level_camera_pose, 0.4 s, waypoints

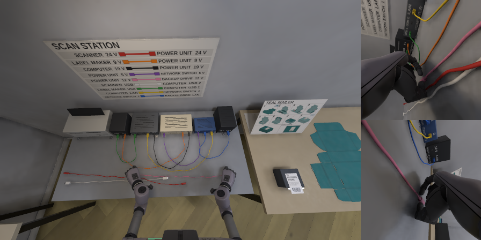R 350 932 -7, 64 77 6, 6 -13 99, 10, tips 15 29 108, 22 63 109, 5 43 74, -11 40 66, -27 37 59. L -345 927 -3, -64 77 -1, 18 14 -97, 6, tips 16 -32 108, 22 -61 109, 5 -44 74, -11 -40 66, -27 -38 59. Base. Head 0 66. Camera 934, 0 91 41, 100 0 0
R588733248564577506506487599010t500500500i500500500m500500500r500500500l500500500 L414732249436577499518514403006t500500500i500500500m500500500r500500500l500500500 B500500500 E500500

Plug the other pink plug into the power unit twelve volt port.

R588733248564577506507487599010i500501501l500501500 L415732250436577498519512403005m500500501
